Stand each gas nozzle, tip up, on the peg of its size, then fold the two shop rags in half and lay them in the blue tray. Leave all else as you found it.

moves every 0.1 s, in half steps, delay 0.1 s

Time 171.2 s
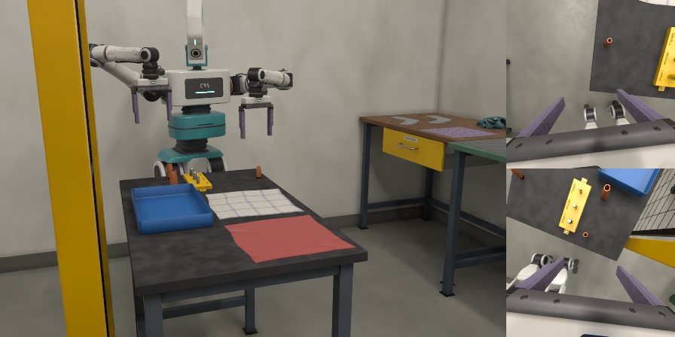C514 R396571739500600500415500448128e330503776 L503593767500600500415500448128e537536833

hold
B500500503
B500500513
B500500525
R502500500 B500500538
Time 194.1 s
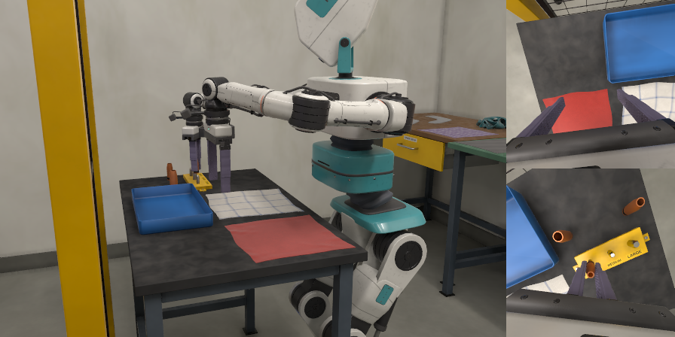C514 R444613698500600500529500596020e506548740 L475593572500600500468500595128e531536523

R504510499
R504510499
R502510499
R500512500
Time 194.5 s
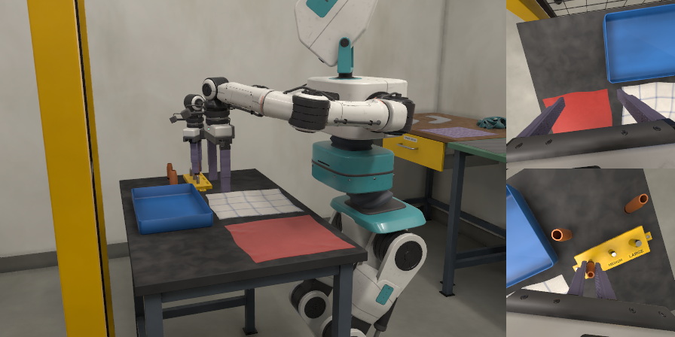C514 R444615698500600500528500596020e506548741 L475593572500600500468500595128e531536523

R500512500
R500512500
R500510500
R500510500
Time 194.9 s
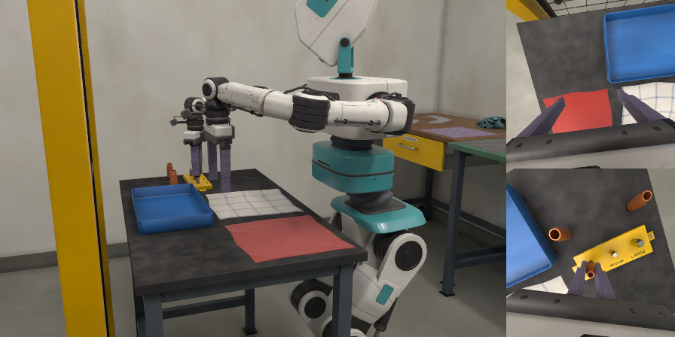C514 R445618698500600500529500596020e506549741 L475593572500600500468500595128e531536523

R500510500
R500512500
R500512500
R500510500
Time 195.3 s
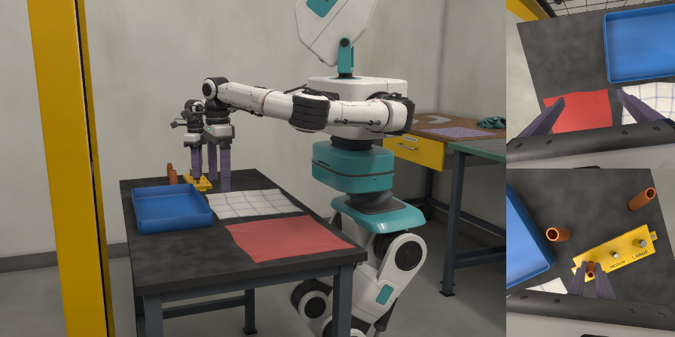C514 R445620698500600500529500596020e506549741 L475593572500600500468500595128e531536523

R500510500
R500510500
R500510500
R500508500
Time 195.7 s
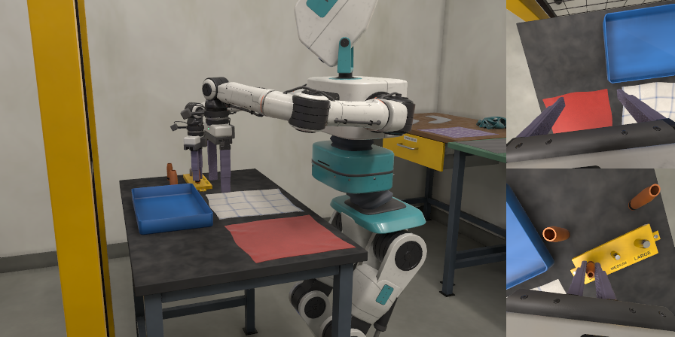C514 R445623698500600500529500596020e506550741 L475593572500600500468500595128e531536523

hold
hold
hold
R500502500500500500515
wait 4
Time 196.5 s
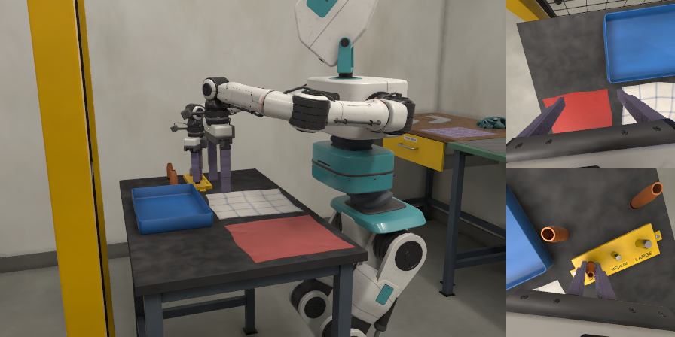C514 R445624698500600500529500596020e506550741 L475593572500600500468500595128e531536523

hold
hold
hold
R500484500
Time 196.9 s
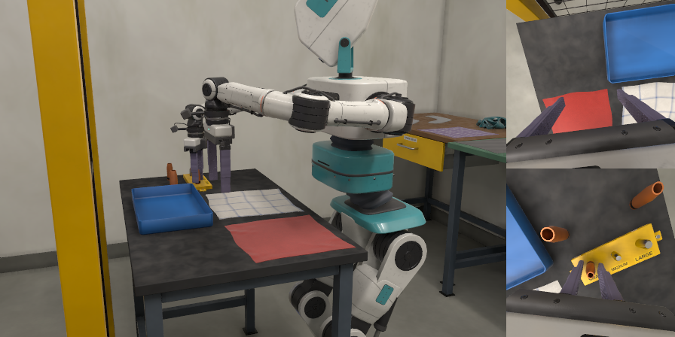C514 R445624698500600500529500596035e506550741 L475593572500600500468500595128e531536523

R498460501
R495438497
R487422491
R469430480
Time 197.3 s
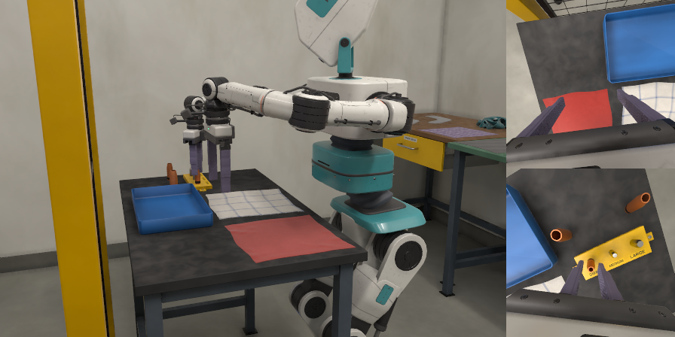C514 R444614697500600500529500596035e506549741 L475593572500600500468500595128e531536523

R443452465
R428474455
R425482453
R440494462
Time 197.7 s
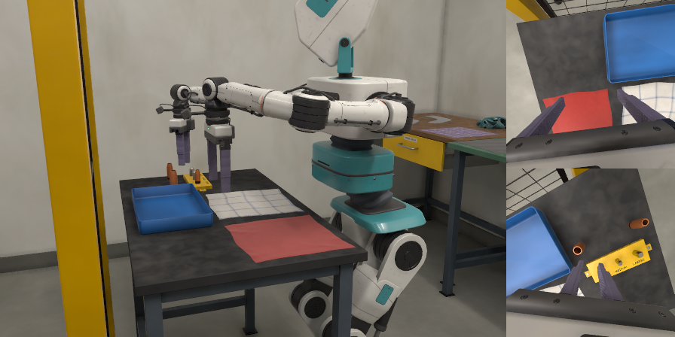C514 R431605690501600500529500596035e496547731 L475593572500600500468500595128e531536523

R457510475
R475518487
R490512495
hold
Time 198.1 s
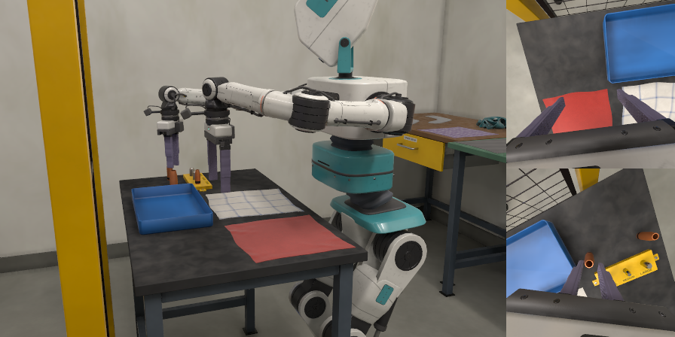C514 R423606685501600500528500596035e489547720 L475593572500600500468500595128e531536523

hold
hold
R498500501
hold
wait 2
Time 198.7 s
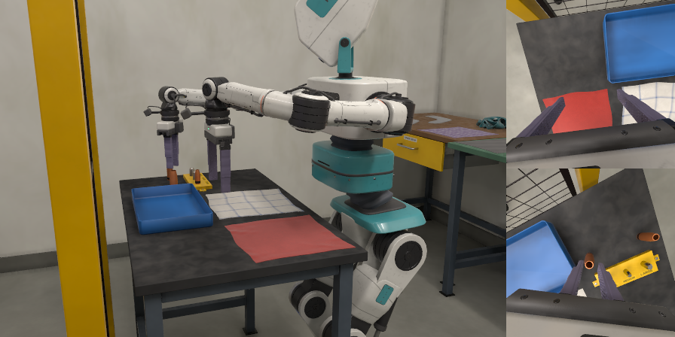C514 R423606685500600500529500596035e489547720 L475593572500600500468500595128e531536523

R504528499500500500524
R506558498
R504576499
R500576500
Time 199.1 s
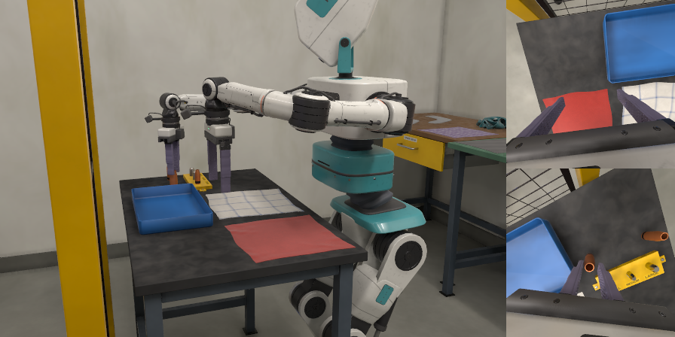C514 R424614684500600500529500596041e490549720 L475593572500600500468500595128e531536523

R500566500
R500548500
R500524500
R500506500
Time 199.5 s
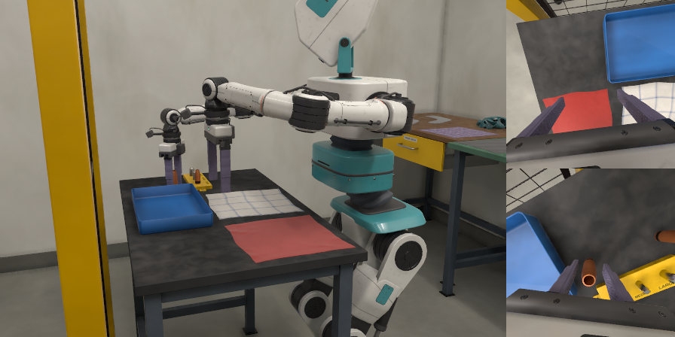C514 R424626684500600500529500596059e490555720 L475593572500600500468500595128e531536523

R500500500
hold
R500500500500498500460
R500500500500498500460
R500500500500500500460
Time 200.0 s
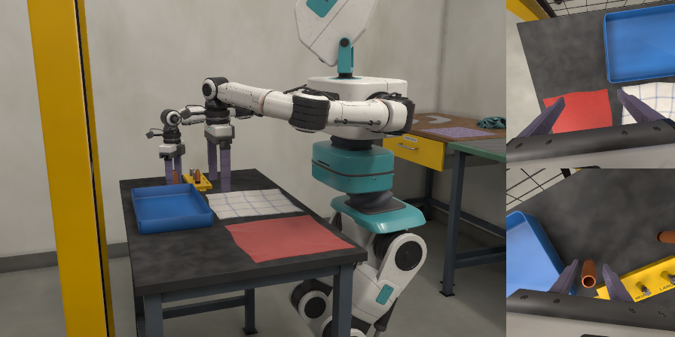C514 R424627685500600500528500596059e490555720 L475593572500600500468500595128e531536523

R500500500500502500460
R500500500502500499469
hold
R501500502500500500500
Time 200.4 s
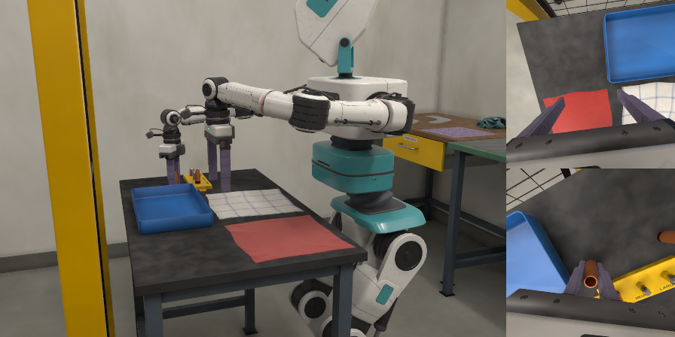C514 R424627684500600500528499596028e490555720 L475593572500600500468500595128e531536523

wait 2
R500500500
hold
R500496500
R501474504e502484506
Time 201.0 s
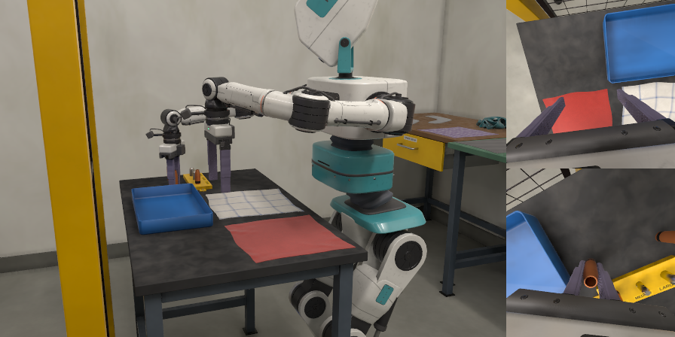C514 R424627685500600500528500596028e490555720 L475593572500600500468500595128e531536523

R502448514e504472513
R510436539
R518442566500500500500
R523460583
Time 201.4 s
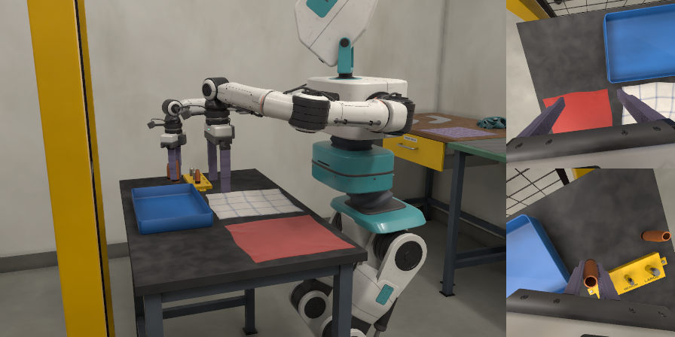C514 R425617690500600500528500596028e491551723 L475593572500600500468500595128e531536523

R526478593
R525486597
R524488595
R525488591
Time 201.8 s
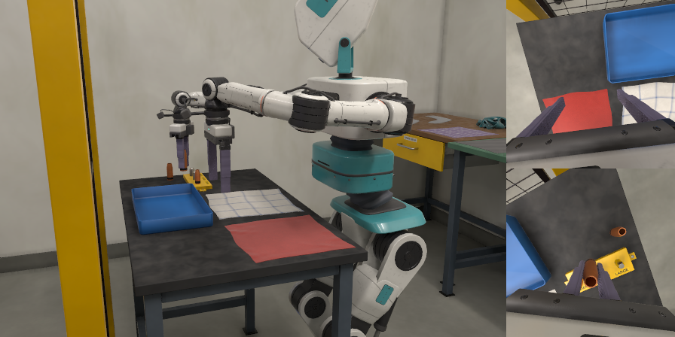C514 R431612711500600500528500596028e500548735 L475593572500600500468500595128e531536523

R523492585
R518502568
R512512547
R507510525
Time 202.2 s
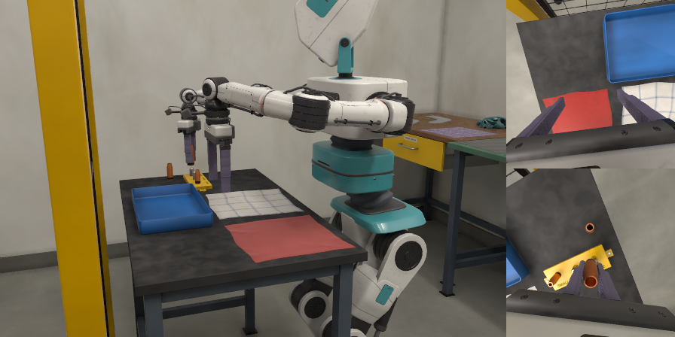C514 R435611727500600500528500596028e508547742 L475593572500600500468500595128e531536523

hold
hold
hold
hold
R500502500
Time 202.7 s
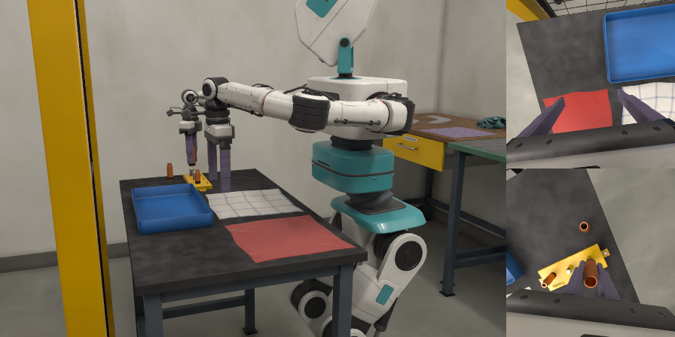C514 R436612729500600500528500596028e510547744 L475593572500600500468500595128e531536523

R498506501
R500510500500502500500
R499510498
R499510498
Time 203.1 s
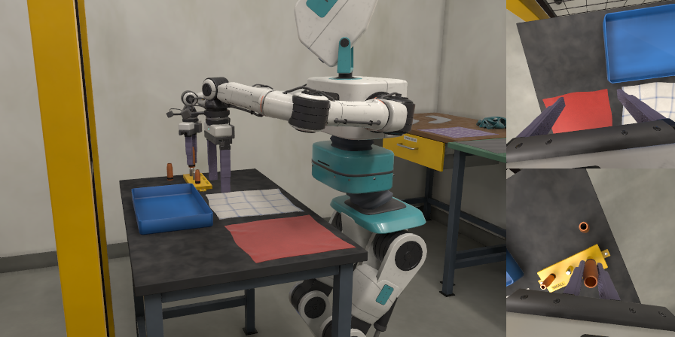C514 R436614729500600500529500596028e509548743 L475593572500600500468500595128e531536523

R500510500
R500510500
R500510500
R501512502
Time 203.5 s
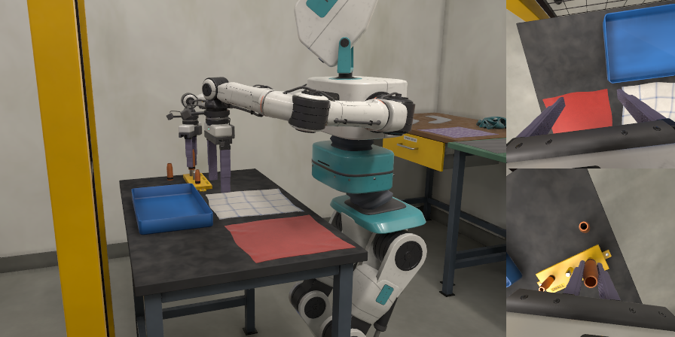C514 R435616729500600500529500596028e509548743 L475593572500600500468500595128e531536523

R501512502
R501510502
R501510502
R501512502
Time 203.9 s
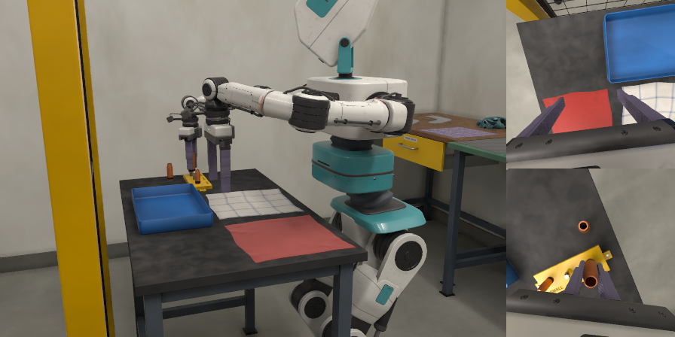C514 R435619729500600500529500596028e509549743 L475593572500600500468500595128e531536523

R501512502
R501510502
R501510502
R501510502
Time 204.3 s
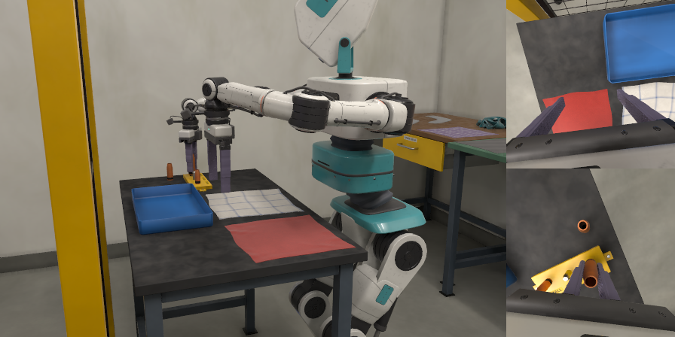C514 R435622729500600500529500596028e509549743 L475593572500600500468500595128e531536523

R501510502
R501506502
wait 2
R501502502500500500515
hold
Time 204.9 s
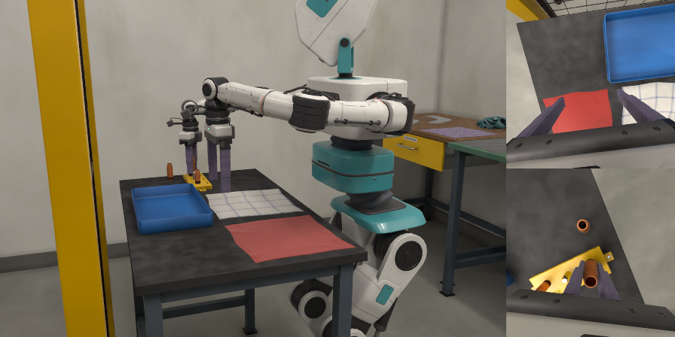C514 R435623729500600500529500596028e509550743 L475593572500600500468500595128e531536523

hold
hold
hold
hold
R496486499501500502500
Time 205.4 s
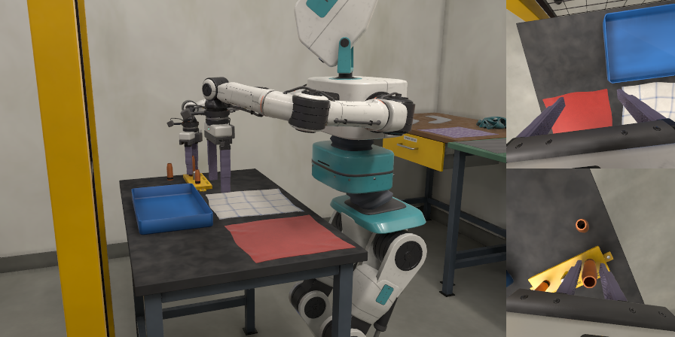C514 R436623729500600500529500596043e509550743 L475593572500600500468500595128e531536524

R489460499502500506500
R471442500503500510500
R444440500503500511500
R421450501504498513500
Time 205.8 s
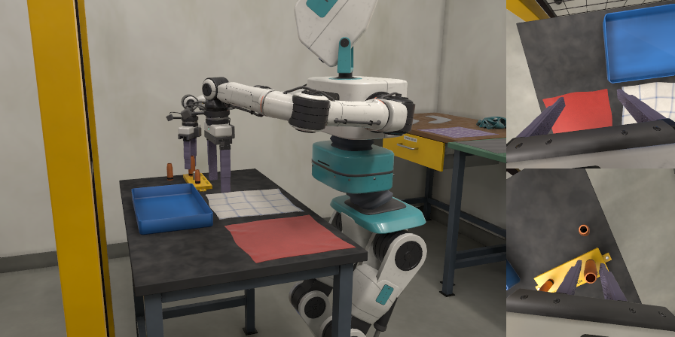C514 R432616729496600501529500596043e509548743 L475593572500600500468500595128e531536523

R413466501504498513500
R423484502503500511500
R440502501503500511500
R461510501
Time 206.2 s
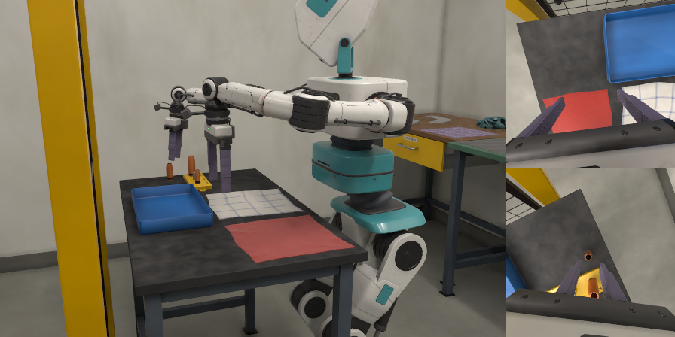C514 R416608729487599503528500596043e499547734 L475593572500600500468500595128e531536523

R484508501503500503500
R496502501
R501500502501500502500
hold
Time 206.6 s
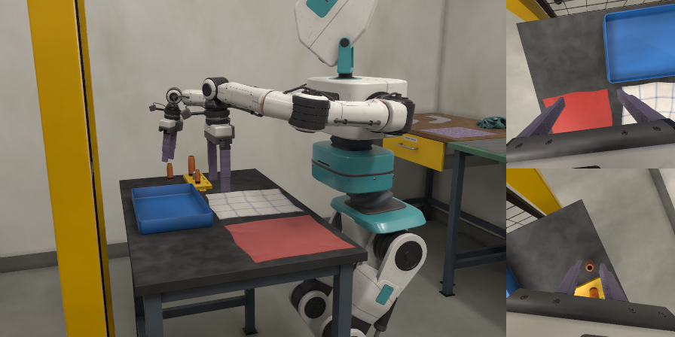C514 R410610730484599505528500596043e496548730 L475593572500600500468500595128e531536523

hold
hold
R506522498500500500512
R512546498
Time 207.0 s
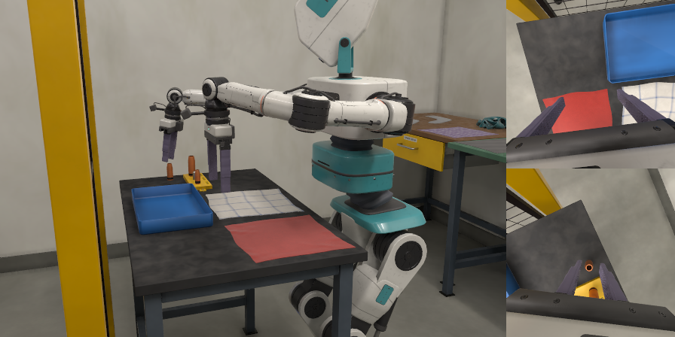C514 R411610730483598505528500596043e497548731 L475593572500600500468500595128e531536523

R511562501
R504564501e505514503
R500554500
R500540500
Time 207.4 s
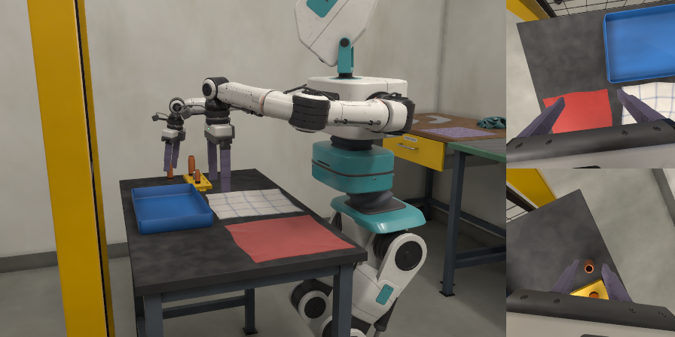C514 R412622730484599505528500596055e498551733 L475593572500600500468500595128e531536523

R500522500
hold
hold
hold
hold
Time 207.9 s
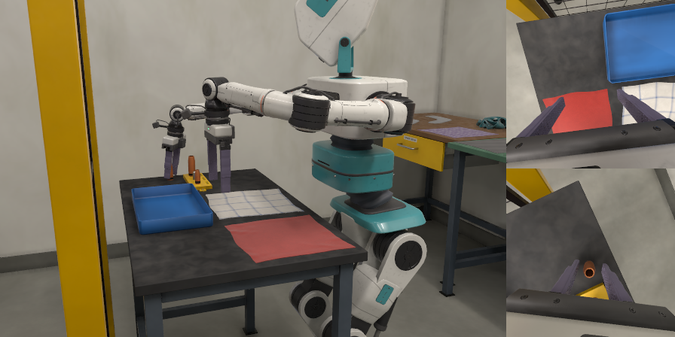C514 R412627730483599505528500596055e498553732 L475593572500600500468500595128e531536523

R500500500500500500460
R500500500500500500460
R500500500500500500460
hold
R500500500500500500460
R501500502500500500476
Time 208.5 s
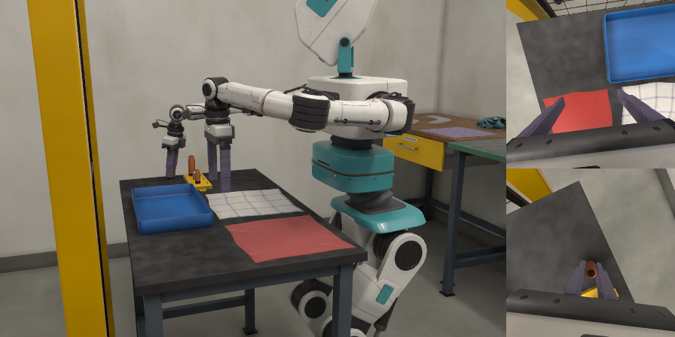C514 R412627729483598505528500596024e498553732 L475593572500600500468500595128e531536523

hold
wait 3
R502468499
R504432499
R512406492
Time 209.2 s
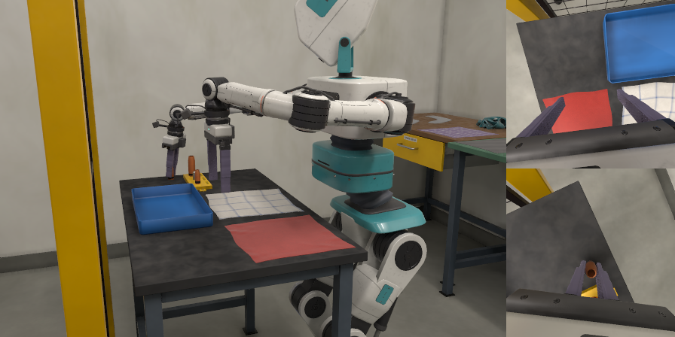C514 R412625730484599505528500596024e498552733 L475593572500600500468500595128e531536523

R526400484
R546408474
R566426463
R583452456
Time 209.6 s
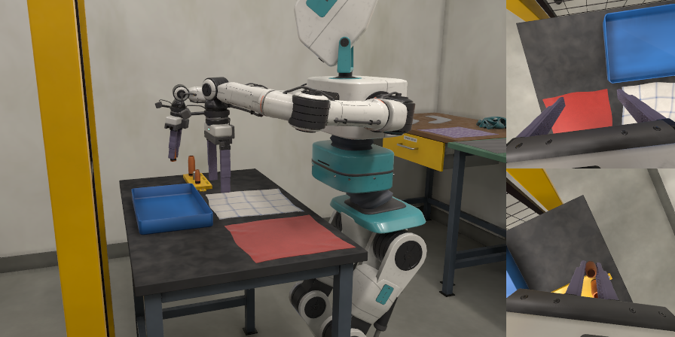C514 R418604726483598505528500596024e503546738 L475593572500600500468500595128e531536523

R588480453499502498500
R579522456
R561558465
R535570479
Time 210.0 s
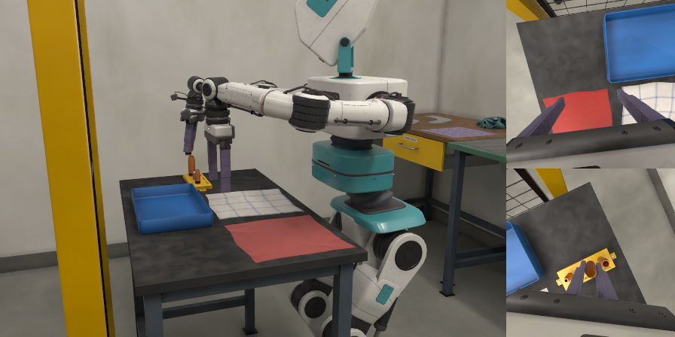C514 R435600717482598506529499596024e514545747 L475593572500600500468500595128e531536523

R514562492
R503536497
R500512500
hold
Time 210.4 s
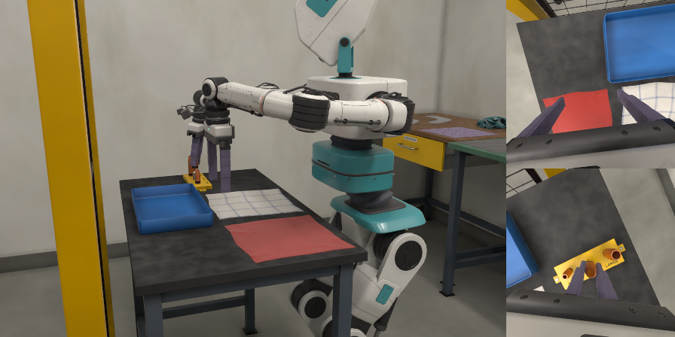C514 R440612714483598505529500596024e517546748 L475593572500600500468500595128e531536523

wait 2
R499502498
R499506496
R498510494500498500500
R498510494
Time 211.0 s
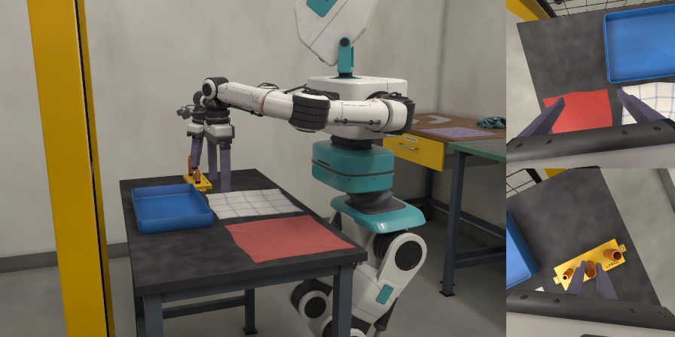C514 R440613714483598505529500596024e516547748 L475593572500600500468500595128e531536523

R499508496
R499510498
R500510500
R500510500
